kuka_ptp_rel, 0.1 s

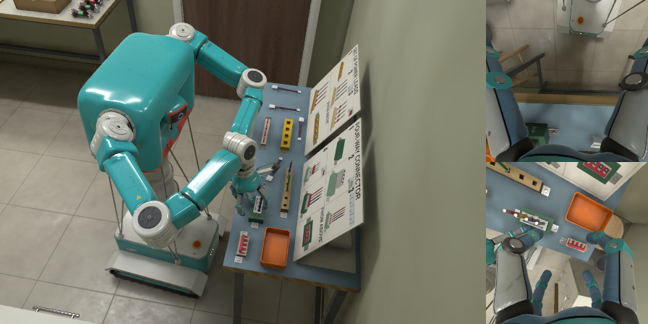R joints 68 62 -46 115 -99 101 -11, 458 -261 167, 19 -3 -98, -28 -96 -3, 86, tips 0 -53 124, 45 0 123, 0 47 124, -46 0 124. L joints 80 4 -75 81 -107 86 -127, 365 -100 9, 2 -3 -100, -78 63 -3, 126, tips 0 105 99, 104 0 100, 0 -104 100, -104 0 100. Torso joints 373. Base. Camera 597 -986 1136, -15 66 -73, 97 26 3

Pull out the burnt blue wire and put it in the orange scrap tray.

R: PTP_REL {A1 3.21, A2 -1.68, A3 -3.27, A4 -3.11, A5 2.45, A6 -0.38, A7 3.59}
R: GRIP(69.2)
R: SET_thumb({thumb_x 0.0, thumb_y 2.5, thumb_z 0.0})
R: SET_index({index_x -3.2, index_y 0.0, index_z 0.0})
R: SET_middle({middle_x 0.0, middle_y -3.4, middle_z 0.0})
R: SET_ring({ring_x 3.5, ring_y 0.0, ring_z 0.0})
L: PTP_REL {A1 0.12, A2 -0.02, A3 0.09, A4 -0.03, A5 0.08, A6 0.10, A7 0.00}
SET_torso({t1 -1.0})
